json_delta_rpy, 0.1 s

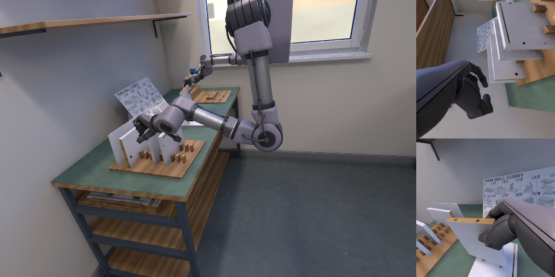R 486 -398 1011, 1 77 -64, 99 7 10, 10, tips 15 34 124, 22 59 125, 5 57 125, -12 56 122, -29 52 109. L 480 244 1026, 80 20 -57, -38 90 -21, 6, tips 16 -31 108, 22 -62 110, 5 -43 74, -11 -40 66, -27 -38 59. Base. Camera -24 948 1417, 26 -84 -47, -97 -23 -11

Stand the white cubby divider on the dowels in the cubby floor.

{"right": {"grip": 0.00}, "base": {"forward": 2.4, "left": -4.2, "turn_left": 0.0}}
